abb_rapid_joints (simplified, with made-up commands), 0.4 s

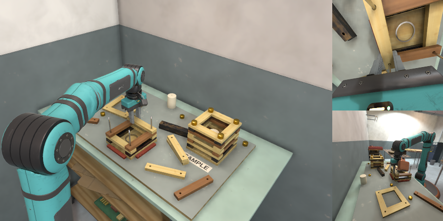R joints -32 4 100 0 75 -64, 601 333 91, 0 0 -100, -100 -10 0, 28. Base. Camera 43 -439 789, 58 59 -57, 73 -69 2
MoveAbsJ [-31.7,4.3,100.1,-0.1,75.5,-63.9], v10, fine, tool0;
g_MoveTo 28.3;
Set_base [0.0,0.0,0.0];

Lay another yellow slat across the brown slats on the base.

MoveAbsJ [-31.8,4.4,100.1,-0.1,75.5,-63.9], v10, fine, tool0;
g_MoveTo 41.3;
